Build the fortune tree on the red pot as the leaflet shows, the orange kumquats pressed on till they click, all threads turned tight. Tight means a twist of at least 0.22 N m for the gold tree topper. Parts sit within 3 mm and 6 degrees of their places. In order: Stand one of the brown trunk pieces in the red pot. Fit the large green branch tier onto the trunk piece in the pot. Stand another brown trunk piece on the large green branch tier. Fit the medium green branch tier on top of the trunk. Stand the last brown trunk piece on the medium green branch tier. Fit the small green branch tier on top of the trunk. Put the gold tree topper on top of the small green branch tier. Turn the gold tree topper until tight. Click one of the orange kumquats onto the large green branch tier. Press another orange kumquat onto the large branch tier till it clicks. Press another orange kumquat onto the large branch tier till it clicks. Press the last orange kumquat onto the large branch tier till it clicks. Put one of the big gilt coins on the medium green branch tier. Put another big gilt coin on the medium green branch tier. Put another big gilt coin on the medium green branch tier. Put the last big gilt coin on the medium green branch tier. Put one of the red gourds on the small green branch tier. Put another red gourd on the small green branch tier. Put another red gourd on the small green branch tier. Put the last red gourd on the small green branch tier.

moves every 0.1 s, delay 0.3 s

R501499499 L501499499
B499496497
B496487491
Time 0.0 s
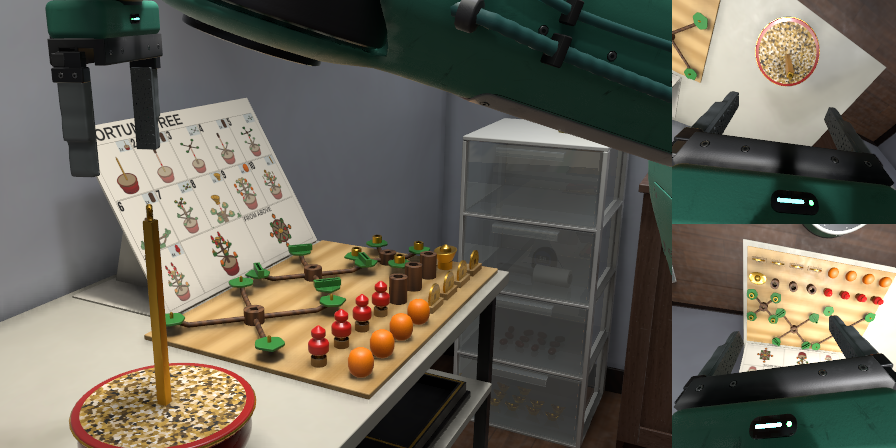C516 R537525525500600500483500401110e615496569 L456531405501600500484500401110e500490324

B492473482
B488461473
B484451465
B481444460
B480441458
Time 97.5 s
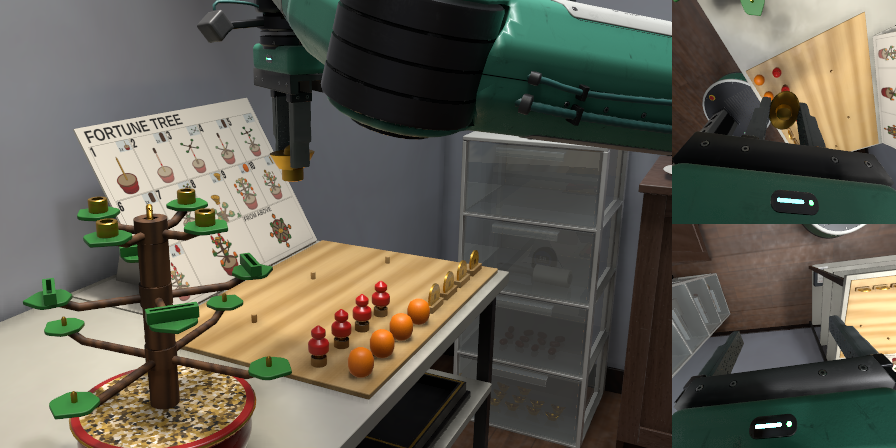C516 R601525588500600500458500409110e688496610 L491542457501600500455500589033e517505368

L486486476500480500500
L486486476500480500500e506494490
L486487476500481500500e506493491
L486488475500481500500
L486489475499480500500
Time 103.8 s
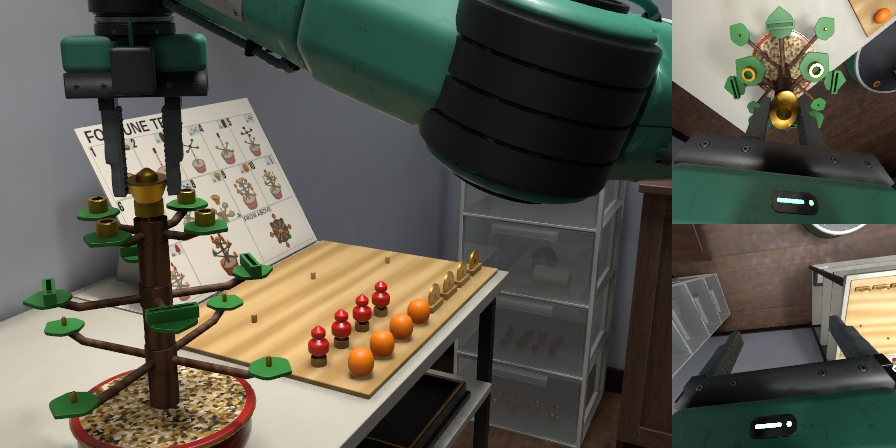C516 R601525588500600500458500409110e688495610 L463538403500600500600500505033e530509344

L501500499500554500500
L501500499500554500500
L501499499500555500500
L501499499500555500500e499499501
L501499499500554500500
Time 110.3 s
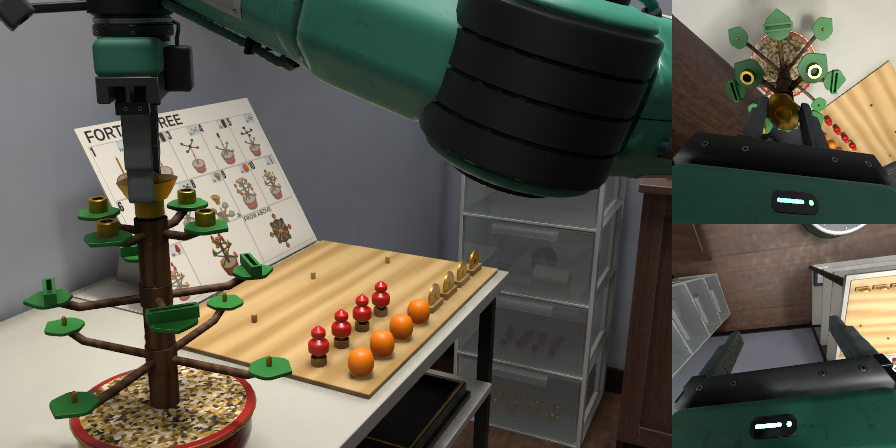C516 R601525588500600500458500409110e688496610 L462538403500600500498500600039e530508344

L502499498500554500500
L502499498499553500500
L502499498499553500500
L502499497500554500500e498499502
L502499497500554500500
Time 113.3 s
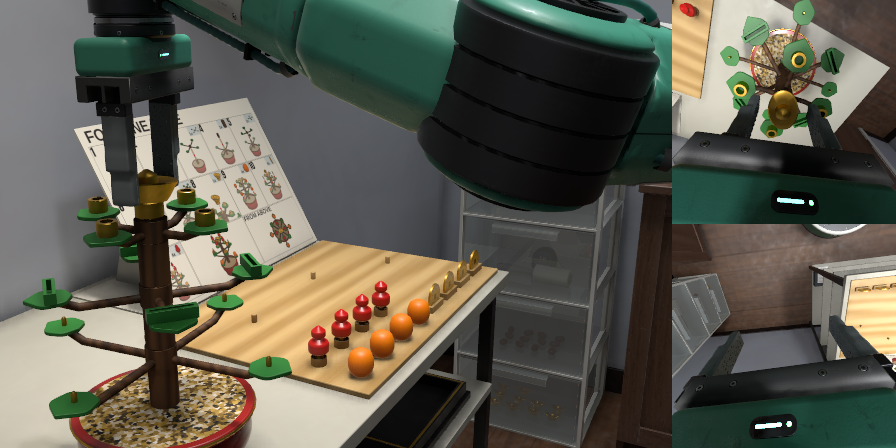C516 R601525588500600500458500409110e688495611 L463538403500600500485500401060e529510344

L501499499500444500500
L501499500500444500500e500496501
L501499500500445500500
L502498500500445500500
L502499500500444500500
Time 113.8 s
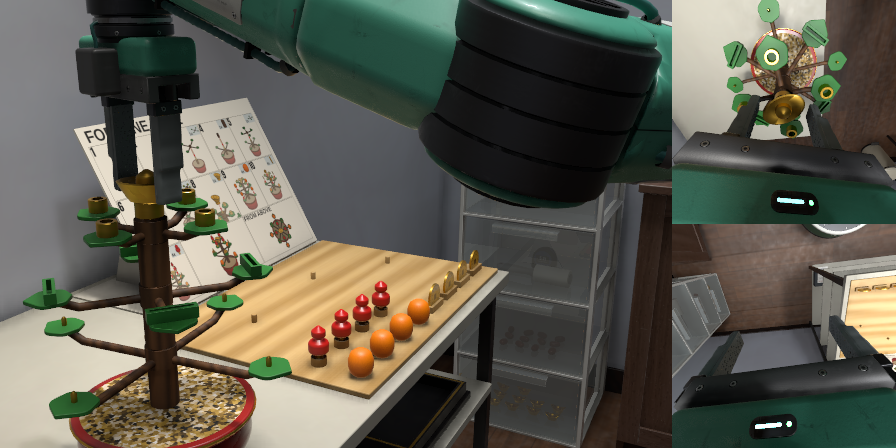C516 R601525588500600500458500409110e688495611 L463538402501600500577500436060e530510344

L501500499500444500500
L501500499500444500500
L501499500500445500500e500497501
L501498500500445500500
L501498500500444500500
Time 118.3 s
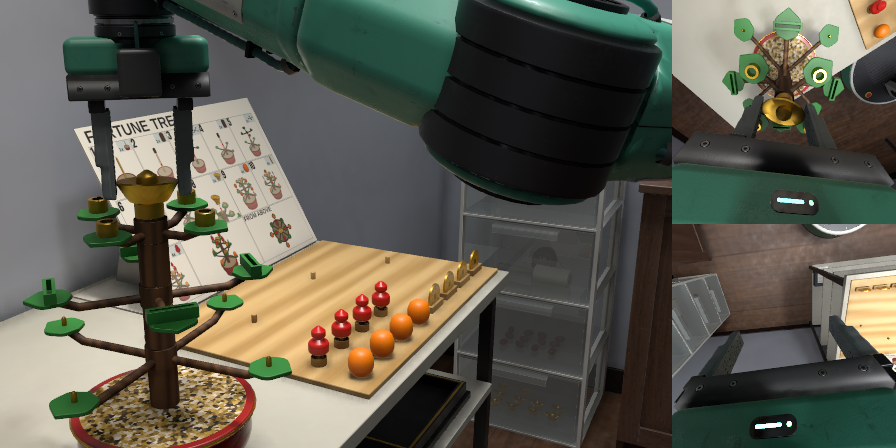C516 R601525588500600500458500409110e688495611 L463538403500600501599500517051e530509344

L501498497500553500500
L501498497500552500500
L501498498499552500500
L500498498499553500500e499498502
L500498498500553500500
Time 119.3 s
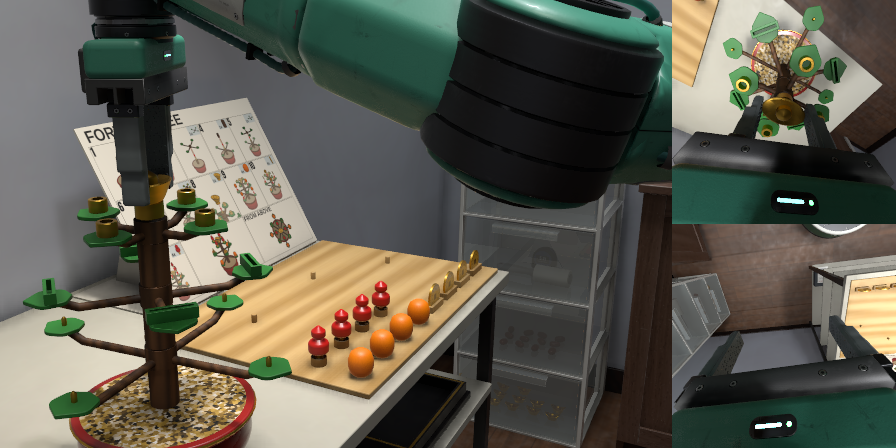C516 R601525588500600500458500409110e688496610 L463538403500600501490501400051e530510344

hold
hold
L500498499500500501510
L500498499500500501509
hold
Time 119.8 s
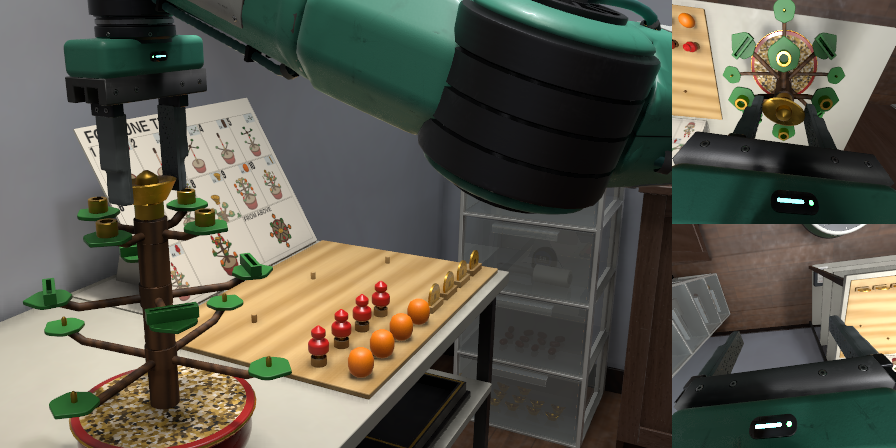C516 R601525588500600500458500409110e688496610 L463538403501600501446501416051e530511344

hold
L501499500500487500500e499495502
L501499500500466500500
L501499500500451500500
L502499499500445500500
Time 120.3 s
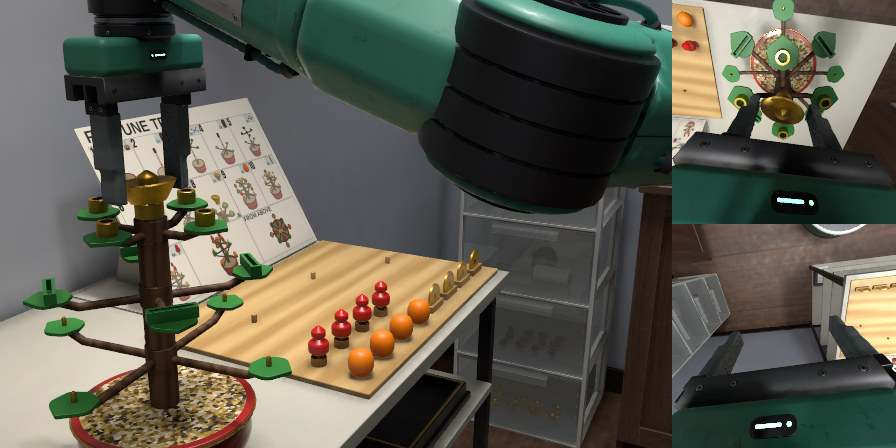C516 R601525588500600500458500409110e688496610 L463538403500600501447500415060e530511344

L501499499500444500500
L501499499500444500500
L501499500500445500500e500496501
L501499500500445500500
L501499500500444500500
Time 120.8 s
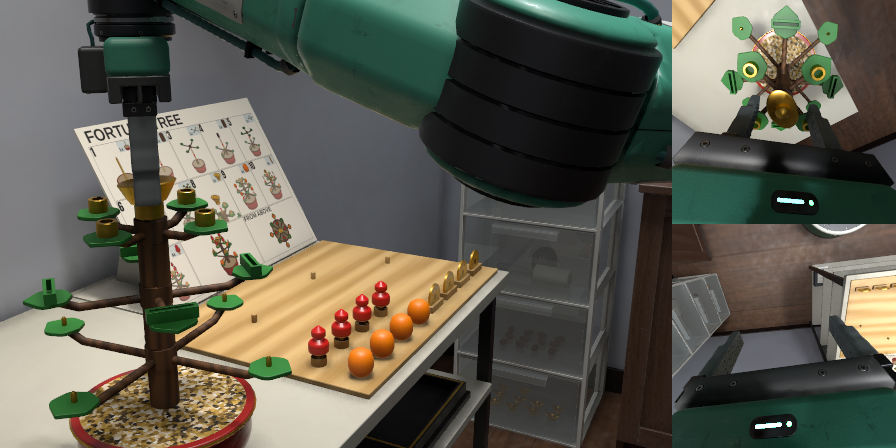C516 R601525588500600500458500409110e688496610 L463538402500600500526500403060e530510344

L501499500500444500500
L501499499500445501500
L501499499500445501500
L502499499501444500500e500498500
L501499500501444500500
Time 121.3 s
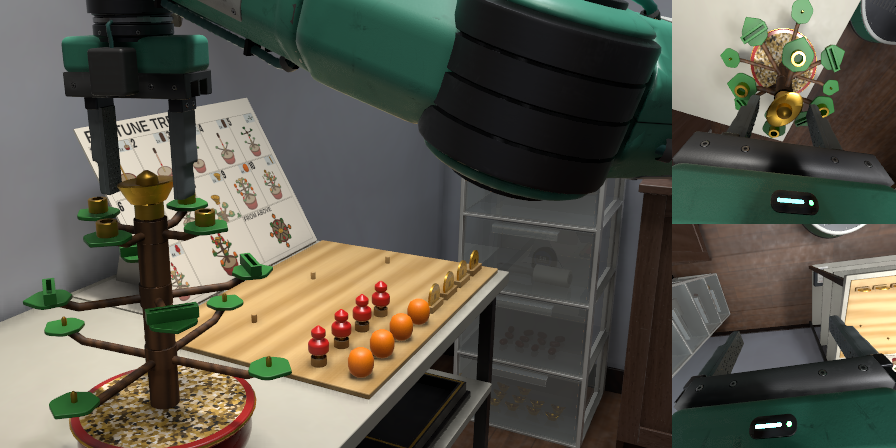C516 R601525588500600500458500409110e688495611 L463538403501600500598499481060e530509344

L501499500500444500500
L501500500499445500500
L501499500500445500500e500497501
L501499500500445500500
L502498499500444500500
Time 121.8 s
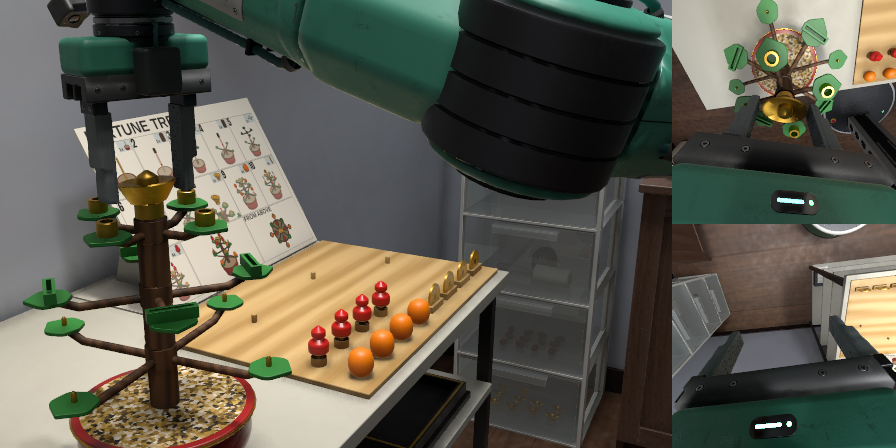C516 R601525588500600500458500409110e688495611 L463538403501600501567499574060e530509344

L502499500500444500500
L501499499500445500500
L501499499500445500500e500496501
L501499500500444500500
L501499500500444500500
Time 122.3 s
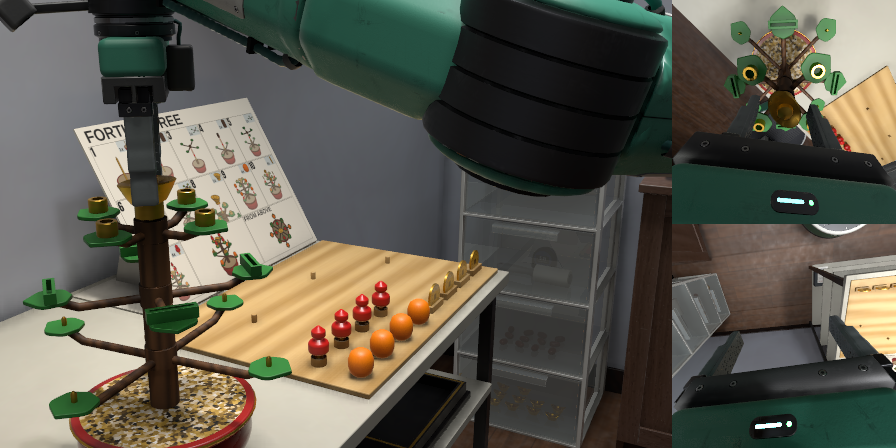C516 R601525588500600500458500409110e688495610 L463538403501600501472500596060e530508343

L501499500500445500500
L501499500500445500500
L501499500500453500500
L501499499500468500500
L501499499500483500500
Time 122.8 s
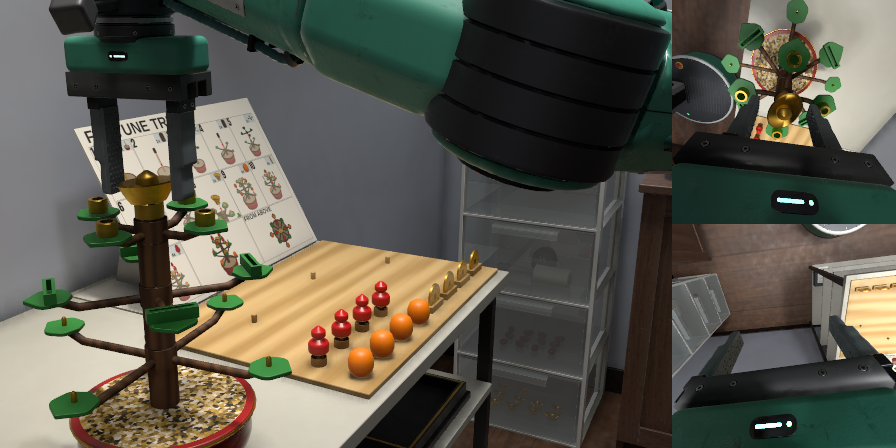C516 R601525588500600500458500409110e688496610 L463538403500600501407500537060e530508343

L501499500500493500500
L501499500
hold
L501499499500501500460
L501499499500500500460
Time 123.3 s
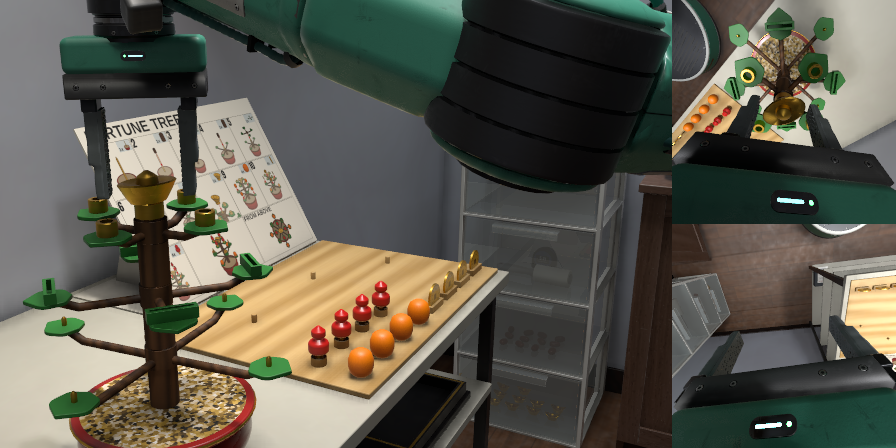C516 R601525588500600500458500409110e688496610 L463538403500600501401500485060e530508343

L501499500500500500460
L501499500500500500490
L501499500500512500490e500496501
L501499500500532500490
L501499500500547500500
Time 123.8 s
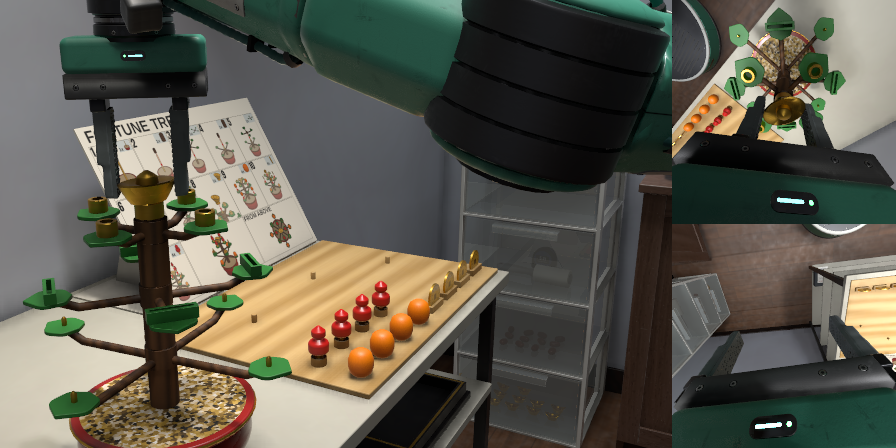C516 R601525588500600500458500409110e688496610 L463538403500600501401501485046e530508343

L501499500500552500500
L502499500500553500500
L502499500500553500500
L502499499500553500500e499500501
L502499499500553500500
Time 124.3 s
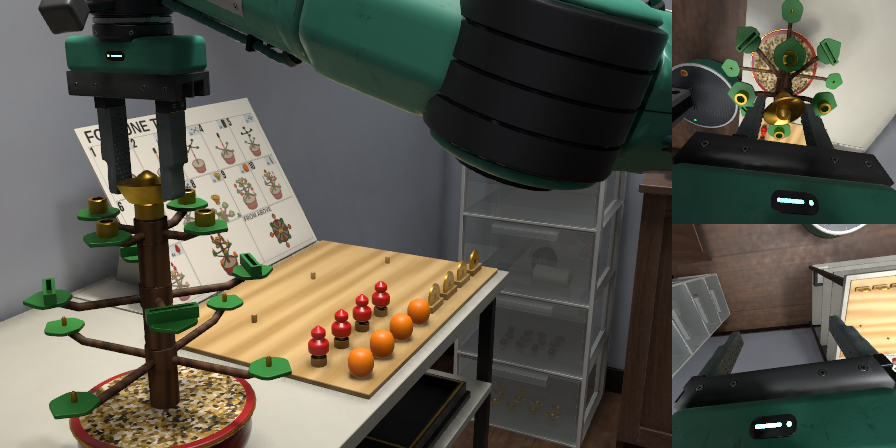C516 R601525588500600500458500409110e688495610 L463538403501600501414500552046e530508344

L502499499500553500500
L502499499500553500500
L502499499500553500500e500498501
L502499499500553500500
L502499499500552500500
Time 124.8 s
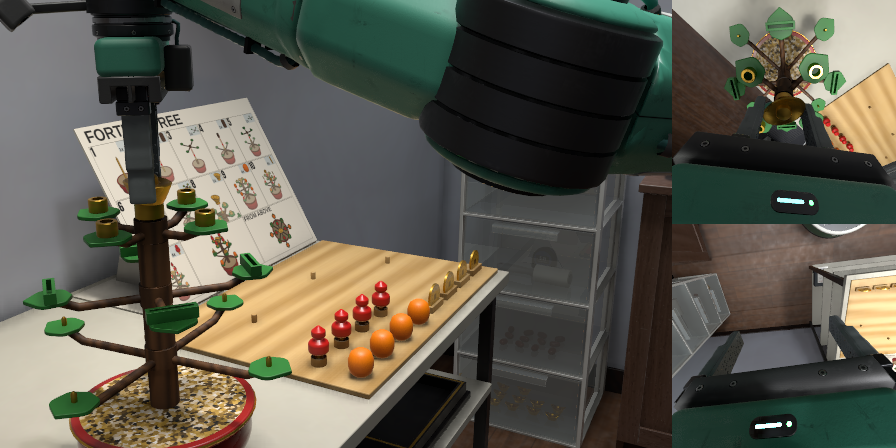C516 R601525588500600500458500409110e688495611 L462538403501600500485500599046e530508344

L502499498500552500500
L502499498500553500500
L502499498500553500500
L502499498500553500500
L502499498500553500500e499499501
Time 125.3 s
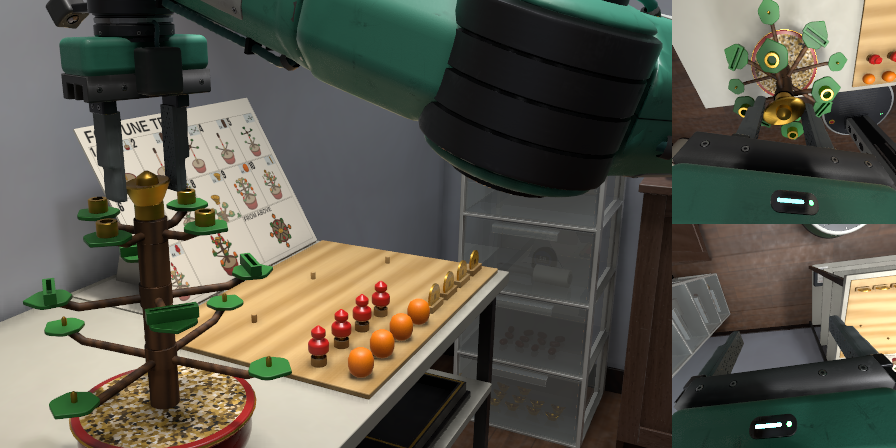C516 R601525588500600500458500409110e688496610 L463538403500600500579500561046e530509344

L501499498500553500500
L501499497500552500500
L501499497500552500500
L501499498500553500500
L501499498500553500500e499497502
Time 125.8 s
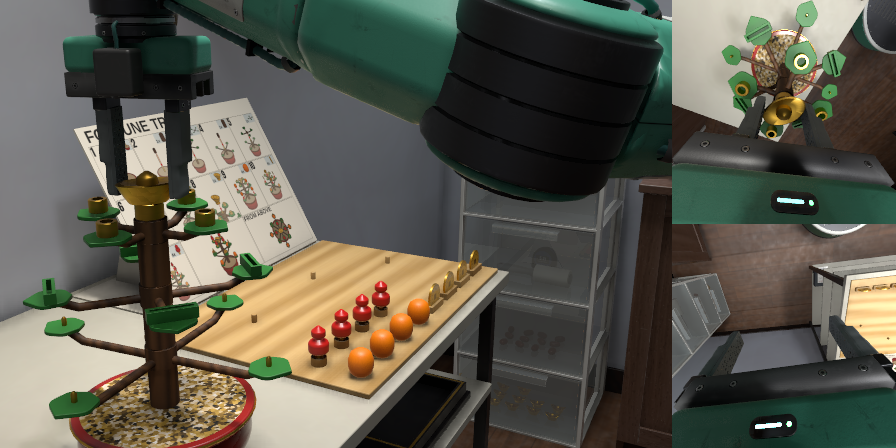C516 R601525588500600500458500409110e688495611 L463538403500600500595500469046e530509344

L500499498500553500500
L500499498500552500500
L500499498499552500500
L500499498499553500500
L500499498500553500500
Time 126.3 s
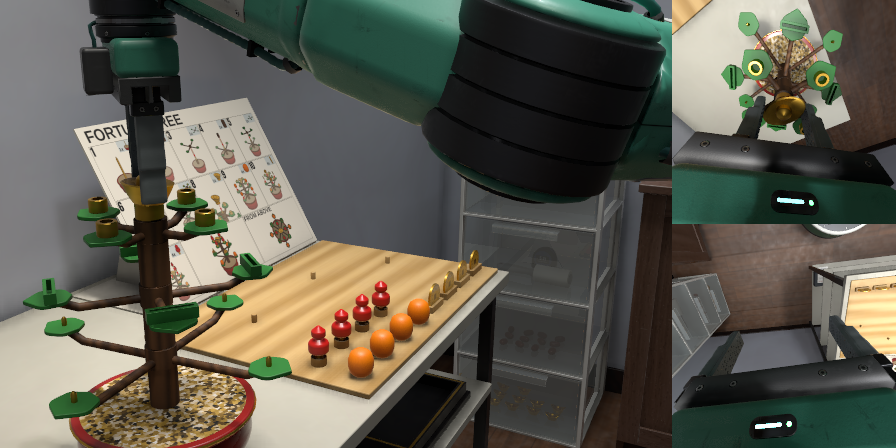C516 R601525588500600500458500409110e688496610 L463538403500600501528501404046e530509343

L500499499500541500500
L500498499499521500500
hold
hold
L500498499500499501514
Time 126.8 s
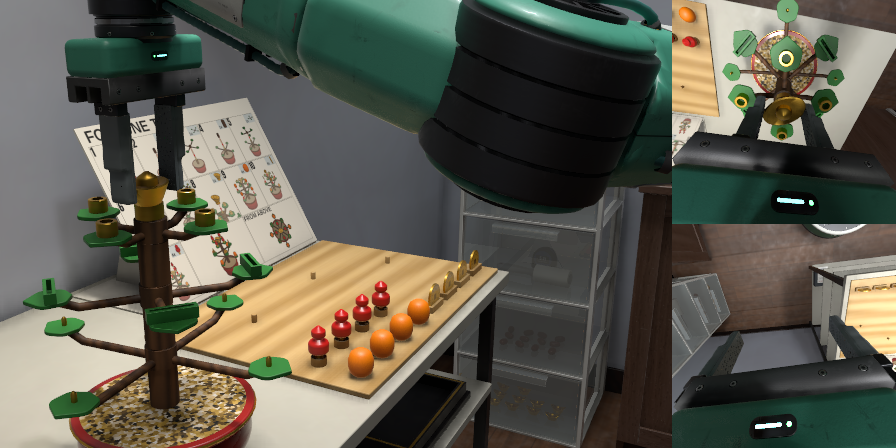C516 R601525588500600500458500409110e688496610 L463538403501600501447501415046e530511344

hold
hold
hold
L502500500500496500500
L502500500500477500500e500495501
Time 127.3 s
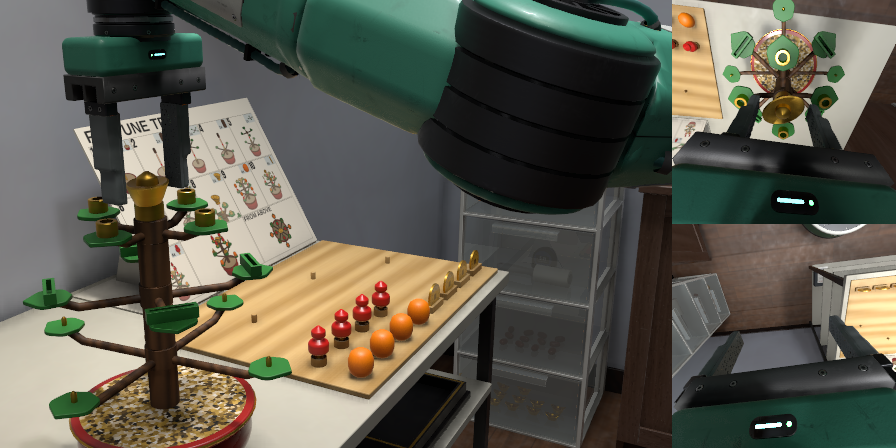C516 R601525588500600500458500409110e688496610 L463538403500600501446501416060e530511344

L501499499500457500500
L501498499500447500500
L501499500500444500500
L501499500500444500500
L501499500500444500500
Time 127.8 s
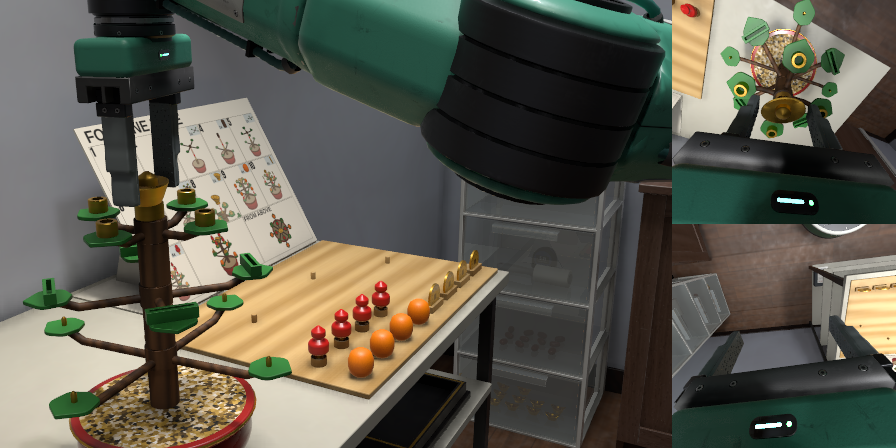C516 R601525588500600500458500409110e688496610 L463538403500600501485501401060e530509344

L501499499500444500500e499498501
L501499499500444500500
L501499499500444500500
L501500500500445500500
L501499500500445501500e500496501
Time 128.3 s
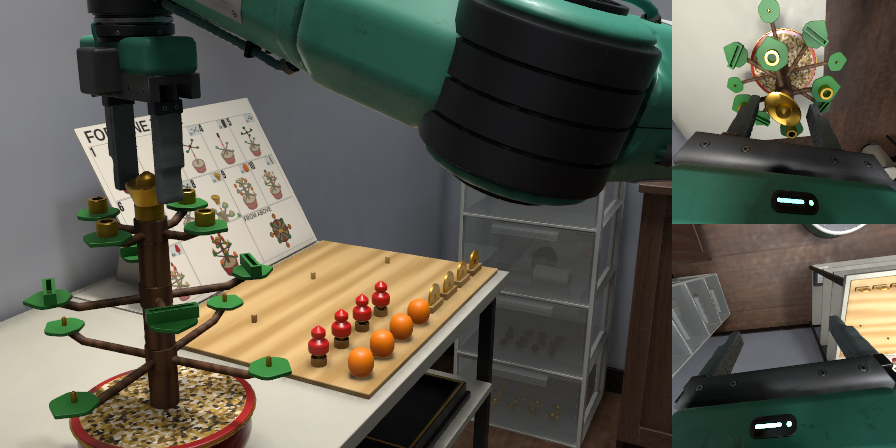C516 R601525588500600500458500409110e688495610 L463538403500600500577500436060e530510344

L501499500500444501500
L501498499500444500500
L501499499500444500500
L501499500500444500500
L501499500500445500500
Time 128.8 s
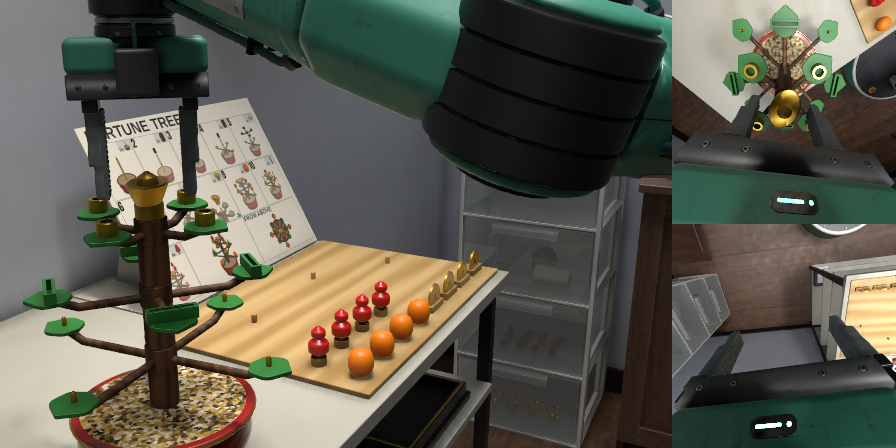C516 R601525588500600500458500409110e688496610 L463538403500600500595500532060e530508343

L501499500500445500500e500496501
L502499500500444501500
L502499499500444501500
L501500499500444500500
L500499500500444500500
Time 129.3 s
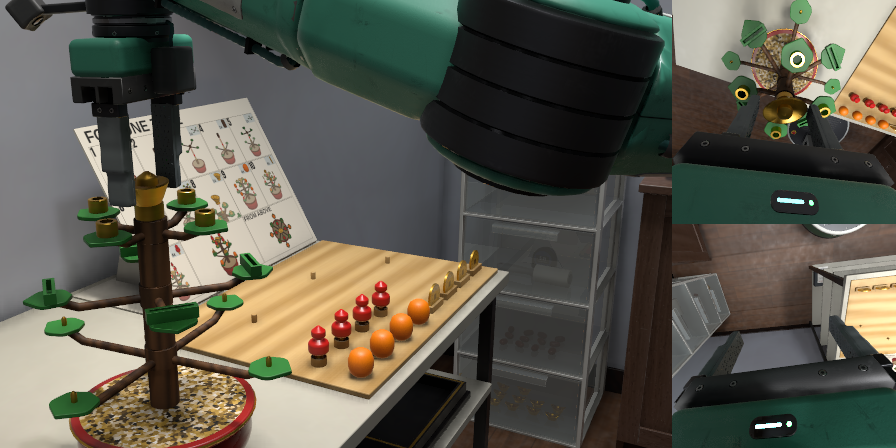C516 R601525588500600500458500409110e688495610 L463538403501600500522500598060e530508344

L501499500500444500500
L502499500500445500500e500496501
L501499499500445500500
L501498500500444500500
L501499500500447500500
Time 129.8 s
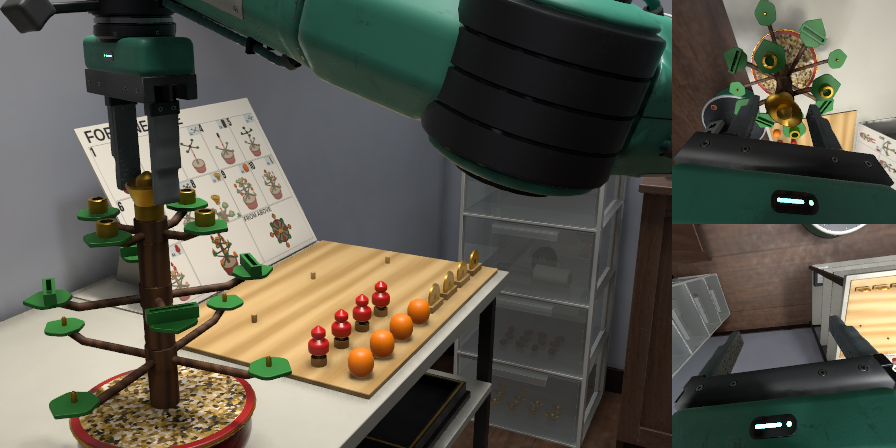C516 R601525588500600500458500409110e688495610 L463538403500600500428500569060e530508344

L501499500500460500500
L501499499500476500500
L501499499500489500500
hold
hold
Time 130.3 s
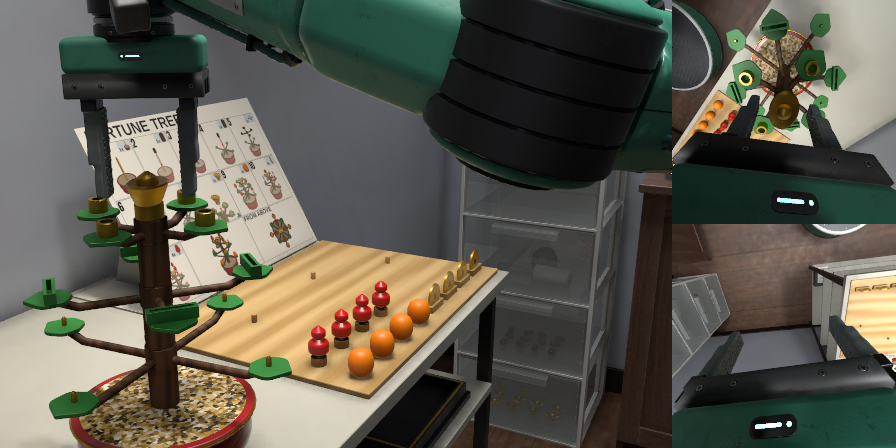C516 R601525588500600500458500409110e688495610 L463538403501600500401501490060e530507344

L501499500500500501460
L501499500500500501460
L502499500500500500460
L501499500500500500461
L501499500500504500500
L501499500500522500500
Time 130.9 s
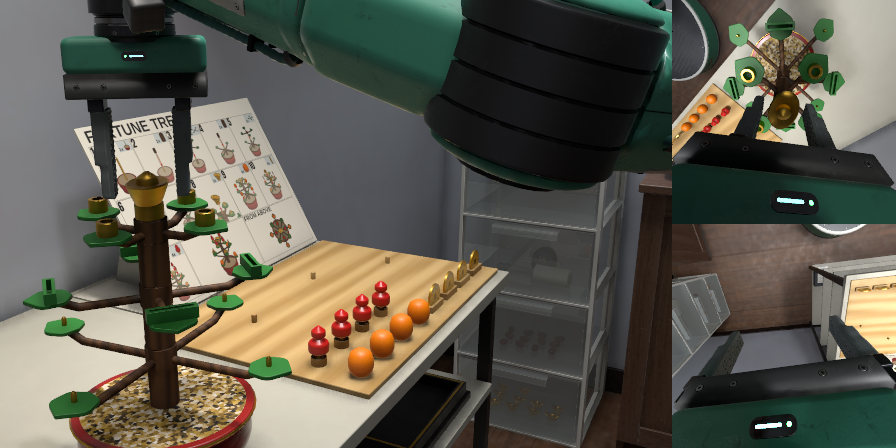C516 R601525588500600500458500409110e688495610 L463538403500600500401500484039e530508343

L501499500500541500500e500497501
L501499500500550500500
L501499500500552499500
L502499500500553499500
L502499499500553500500
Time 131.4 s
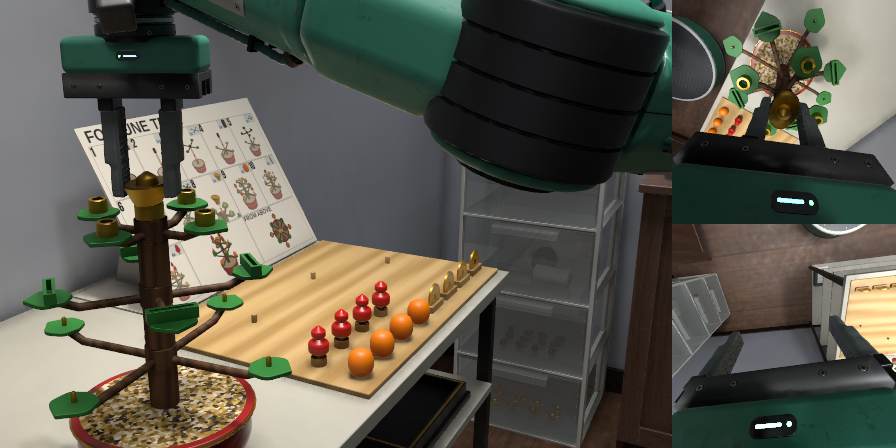C516 R601525588500600500458500409110e688496610 L463538403500600500401500515033e530507343

L502499499500553499500
L502499499500553500500
L502499499500553500500e498499502
L502499499499552500500
L502499499499552500500
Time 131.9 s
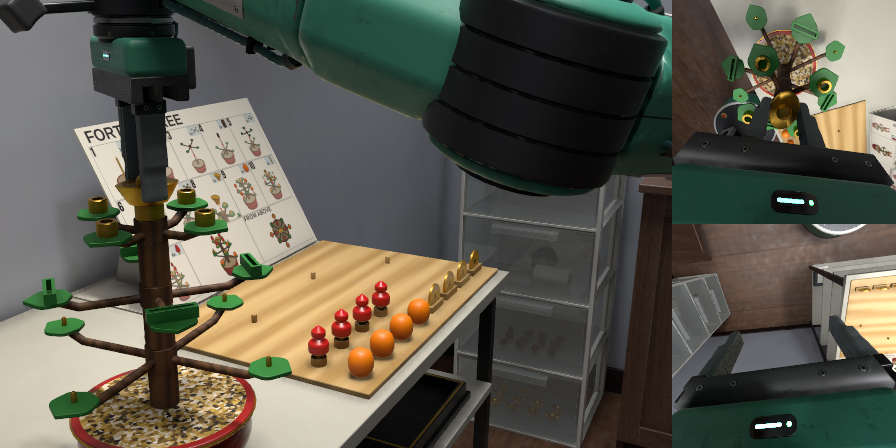C516 R601525588500600500458500409110e688496610 L462538403500600501456499590033e530508343

L502499499499553500500
L502499498499553500500
L502499498499553500500e499498502
L502499498499553500500
L502499498499553500500
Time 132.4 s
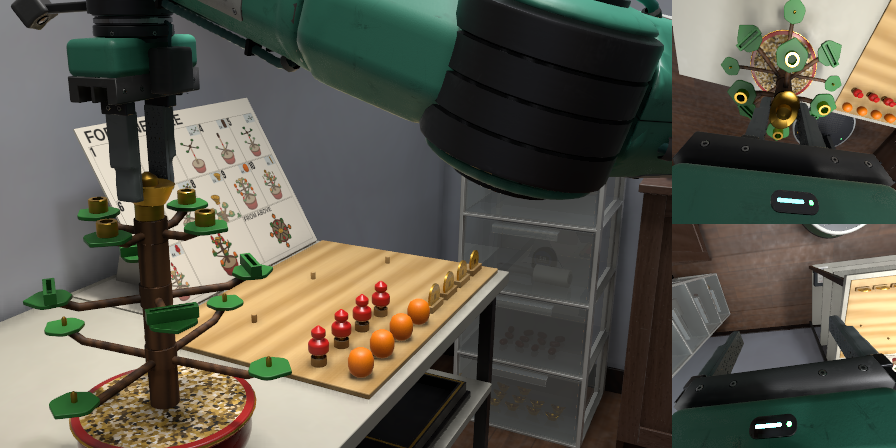C516 R601525588500600500458500409110e688495611 L462538403500600501548499587033e530509344

L502499498499552500500
L501499498500550500500
L501499497500538501500
L501498497500524501500
L501498498499512500500
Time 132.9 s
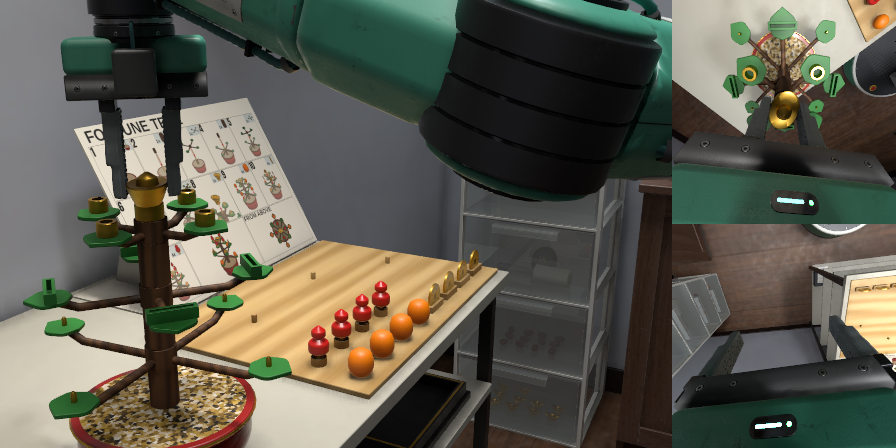C516 R601525588500600500458500409110e688496610 L463538403501600501599499510033e530509344

L501498498500505500500
hold
hold
L500498499500508500500e499496502
L500498499500513500500
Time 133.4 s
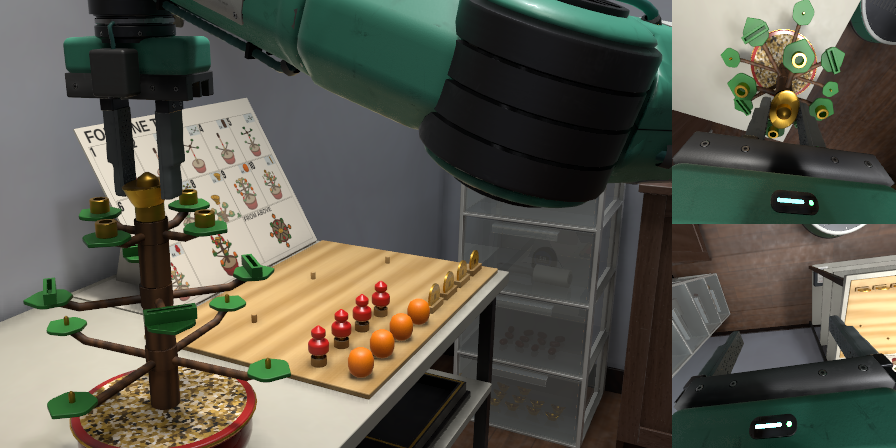C516 R601525588500600500458500409110e688496610 L463538403500600501596500471033e530510344

L500498499500511501500
hold
hold
hold
L500498499500501500526
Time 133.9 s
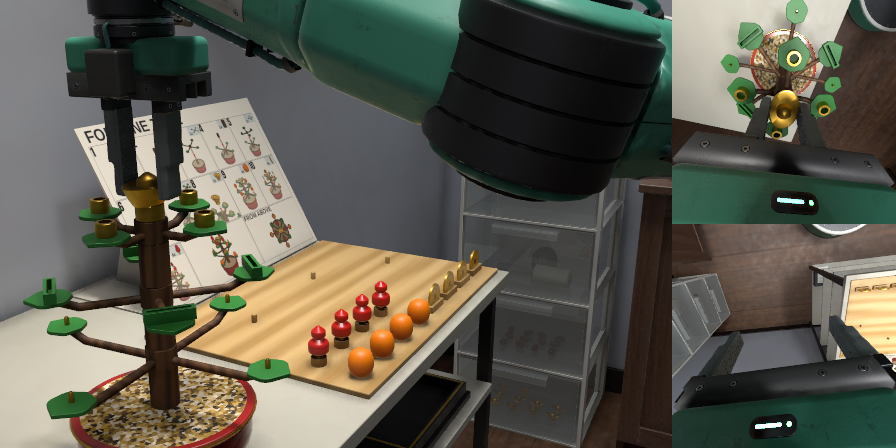C516 R601525588500600500458500409110e688495611 L463538403501600501592500460034e530509343

hold
L501499500
hold
hold
hold
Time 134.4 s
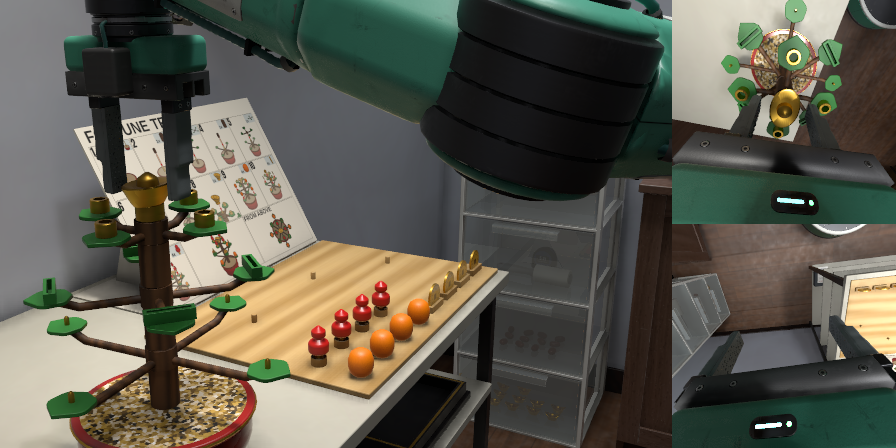C516 R601525588500600500458500409110e688495611 L463538402501600501591499459057e530509344

L501491499
L501482500
L503479506499499501500
L507482513498498501500
L512490525497496501500
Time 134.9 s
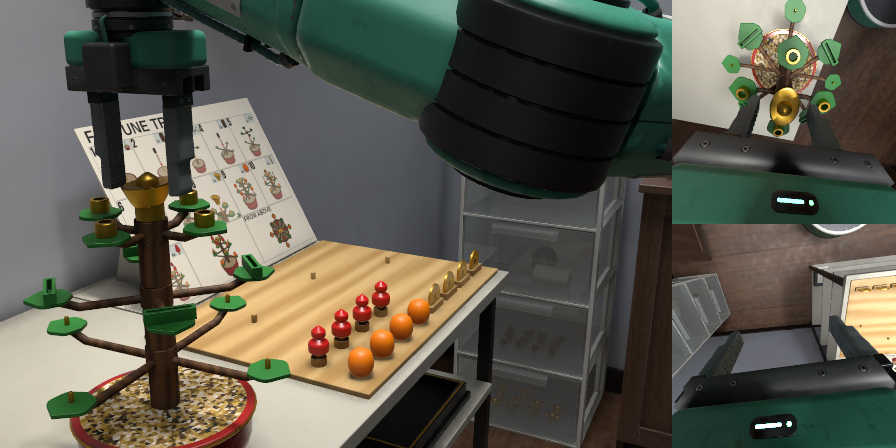C516 R601525588500600500458500409110e688495610 L463536402501600501591500458060e530509344

L516500536496493502500
L520510542495491502500
L523517542495490502500e489499518
L525525537495490502500e490499517
L527531531495489502500
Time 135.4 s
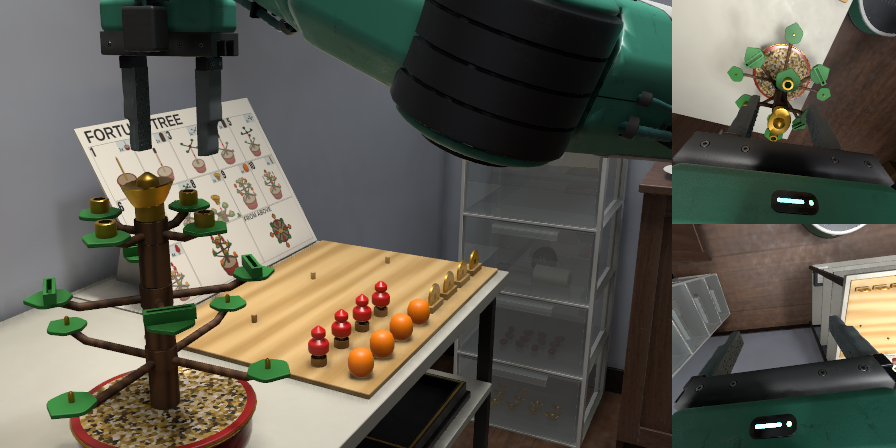C516 R601525588500600500458500409110e688495610 L468531415498600496594500466060e526506349

L528537524494488501500
L529540519494488501484
L529542516494488500500
L530542514494488500500
L530543513494488500500
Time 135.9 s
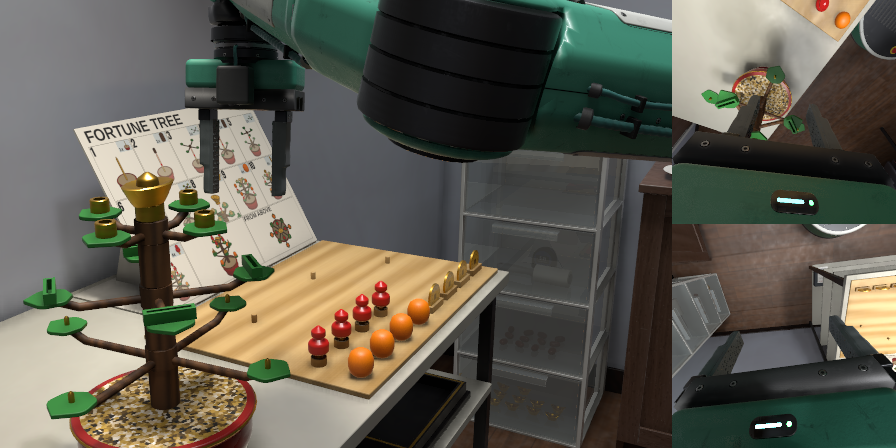C516 R601525588500600500458500409110e688495611 L481547432498599484599500485060e521507357

L530542513494488500500
L529541513494488500500e491512518
L528540513495489500500
L526536511495490499500
L523531509496491499500
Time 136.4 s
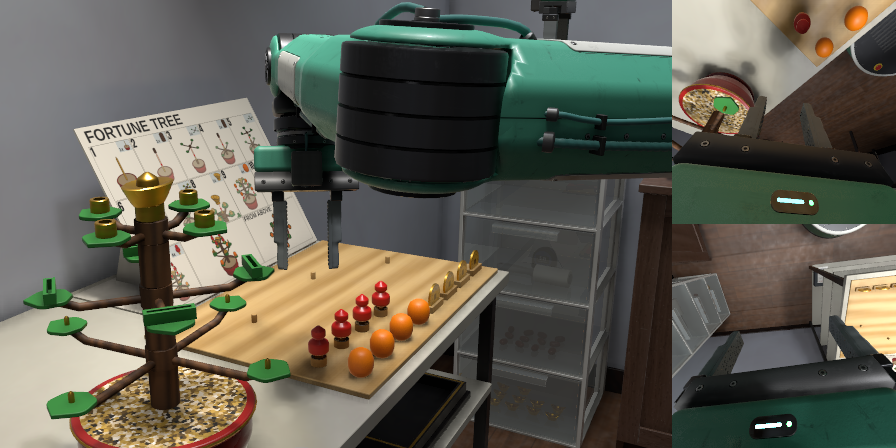C516 R601525588500600500458500409110e688495610 L497570440502596472600500508044e517514364

L519526508497492499500
L515521506497494499500
L511515504498495499500
L508511503499497499500
L504505501499498500500
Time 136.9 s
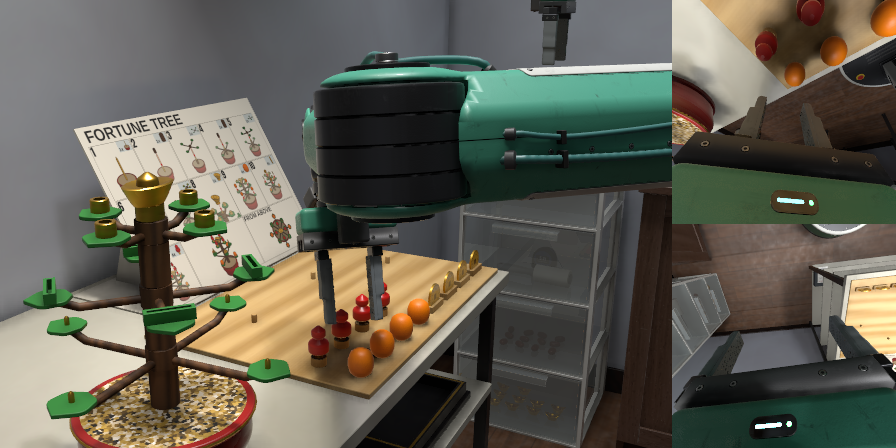C516 R601525588500600500458500409110e688496610 L508587445508593465597500523044e513521373

L502501500
hold
hold
hold
hold
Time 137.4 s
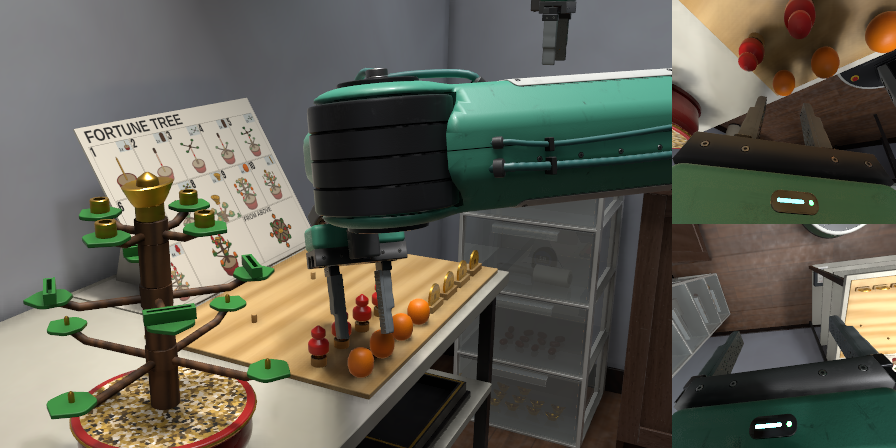C516 R601525588500600500458500409110e688496610 L511592447511592463596500529044e512524376

L500499498
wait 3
L499509499501500500500
L497519500
L498522500501500500500
L499519500
